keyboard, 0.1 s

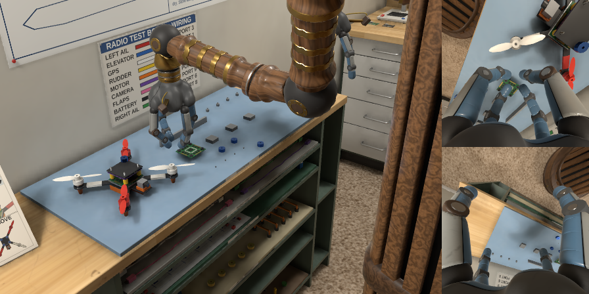R 324 537 1478, 0 100 0, -83 0 -55, 195, tips 0 -110 179, 109 0 179, 0 109 179, -109 0 179. L -149 632 1173, 1 100 0, -77 0 -64, 31, tips 0 25 179, 25 0 179, 0 -26 179, -26 0 179. Base. Camera 1598, -2 49 87, 100 3 0

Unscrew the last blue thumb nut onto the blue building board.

L> a17 r2 s8 e9
